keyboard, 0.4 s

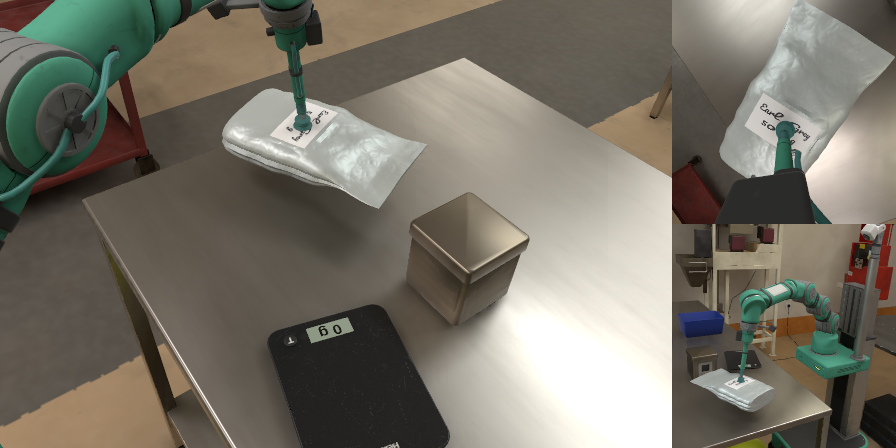R -40 550 804, 8 98 18, 20 16 -97, 0. Camera 1543, 2 69 72, 100 -2 0

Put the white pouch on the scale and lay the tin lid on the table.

> a20 r5 s50 q15
